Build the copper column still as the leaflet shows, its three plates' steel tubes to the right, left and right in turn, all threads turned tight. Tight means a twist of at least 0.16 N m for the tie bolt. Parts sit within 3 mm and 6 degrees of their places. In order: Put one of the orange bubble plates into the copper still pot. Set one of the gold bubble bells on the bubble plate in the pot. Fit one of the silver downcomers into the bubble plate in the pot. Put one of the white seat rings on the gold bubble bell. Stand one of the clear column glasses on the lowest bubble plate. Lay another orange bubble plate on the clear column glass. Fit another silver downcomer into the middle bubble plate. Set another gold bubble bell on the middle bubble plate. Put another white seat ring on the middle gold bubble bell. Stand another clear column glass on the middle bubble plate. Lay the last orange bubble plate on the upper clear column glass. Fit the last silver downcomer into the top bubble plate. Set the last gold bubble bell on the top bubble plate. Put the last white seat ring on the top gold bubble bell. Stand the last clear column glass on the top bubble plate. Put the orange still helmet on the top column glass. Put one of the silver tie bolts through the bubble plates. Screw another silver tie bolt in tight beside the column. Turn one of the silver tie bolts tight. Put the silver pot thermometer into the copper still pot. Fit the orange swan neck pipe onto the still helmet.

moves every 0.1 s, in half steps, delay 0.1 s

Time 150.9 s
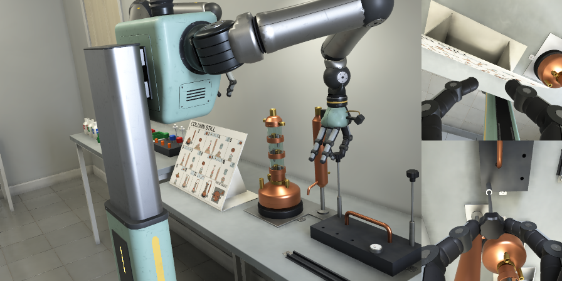C515 R588607572497600498419497442024t500479645i523592637m500520646r477589640e591500509 L505570685500600499580500440029t500524645i523398629m500477647r477398629e434484696

Ri500493504r500501499
Ri500493504
R497494498i500493504 L499494497
R497482498e499482504 L498482496e506478499
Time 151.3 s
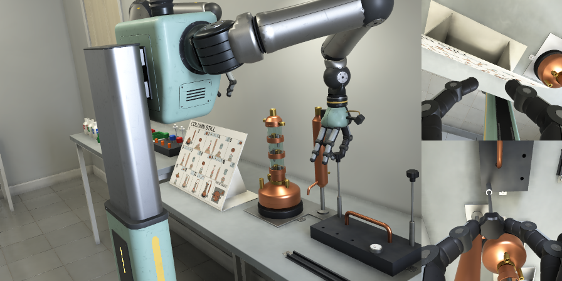C515 R588607572497600498419496442024t500479645i523584642m500520646r477585643e591500508 L505570685500600499580500440029t500524645i523398629m500477647r477398629e434484696

R499466497e501464506 L498464496e506460499
R499454497e501454506 L497452498e506452499
R497446498e501452503 L497446498e506452499
R498444499e499452502 L498446499e506452499
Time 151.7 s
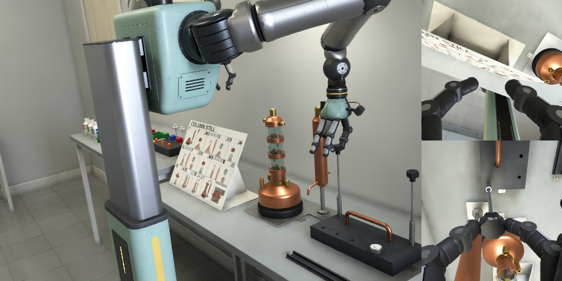C515 R588599572497600498419496442024t500479645i523580644m500521646r477585643e591494509 L505562685500600499580500440029t500524645i523398629m500477647r477398629e434477696

R498450499e501456503 L499452497e506454499
R499458497e499460504 L499458497e506458499
R499464497e501464506 L498464499e506462502
R498478499e502474508 L498478499e508470503
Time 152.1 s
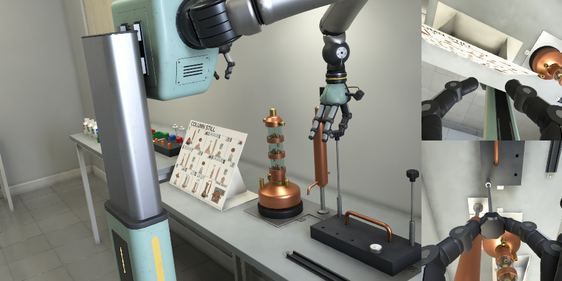C515 R588588572497600498419496442024t500479645i523580644m500521646r477585643e590483508 L505551685500600499580500440029t500524645i523398629m500477647r477398629e434467695

R498492499
hold
hold
hold
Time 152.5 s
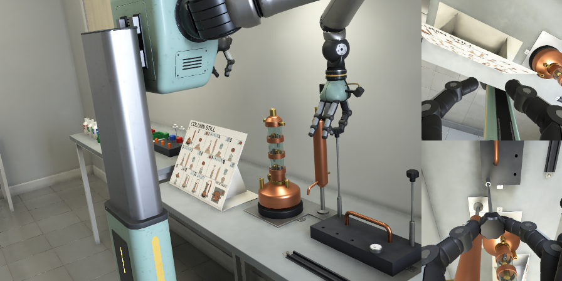C515 R588587572497600498419496442024t500479645i523580644m500521646r477585643e591480509 L505550685500600499580500440029t500524645i523398629m500477647r477398629e434463696

hold
R498480499
R498464499
R499454497
R500450500
